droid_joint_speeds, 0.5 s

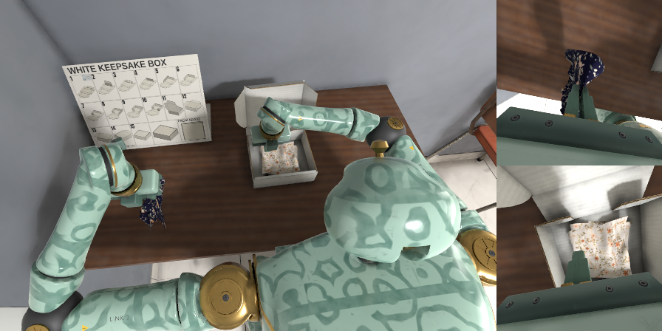R joints 111 -4 -83 76 -139 116 41, 562 89 73, 17 1 -98, 0 -100 -1, 0. L joints 121 94 -65 127 -132 146 -24, 385 424 192, 17 0 -99, -2 -100 -1, 4. Torso joints 139. Base. Camera 108 195 764, 50 -4 -87, -13 -99 -2

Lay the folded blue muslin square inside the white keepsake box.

[0.14, 0.16, 0.03, 0.17, 0.08, 0.12, -0.03, 1.00, -0.02, -0.38, 0.06, 0.02, 0.01, 0.04, 0.38, 1.00, 0.003, 0.000, 0.000, 0.000]
